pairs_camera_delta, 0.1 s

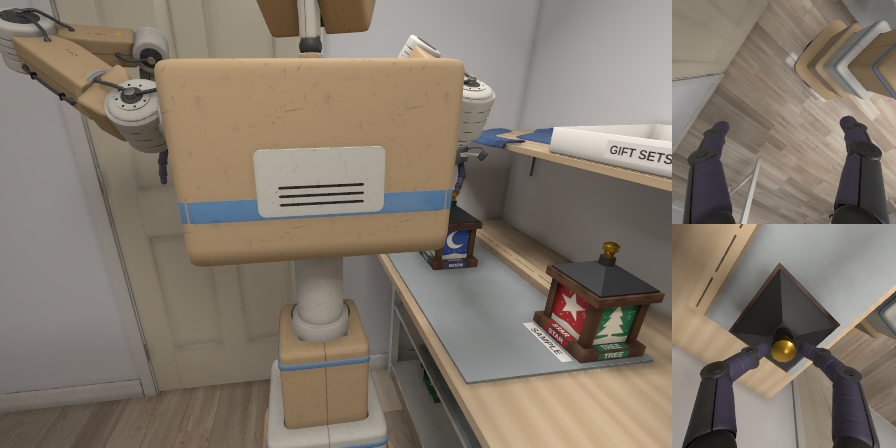R 374 -101 1076, 1 93 36, -69 27 -67, 34, tips 0 -26 146, 0 25 147. L -400 -104 852, 2 93 35, 78 21 -59, 126, tips 0 75 146, 0 -74 147. Base. Camera 543, -1 -93 -36

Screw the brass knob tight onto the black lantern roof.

R: position x=+0 y=+0 z=+0 rotation rx=-0.4 ry=-26.0 rz=-10.1 thumb thumb_x=+0 thumb_y=+0 thumb_z=+0 index index_x=+0 index_y=+0 index_z=+0 | L: position x=+0 y=+0 z=+0 | base forward=+0 left=+0 turn_left=+0.0
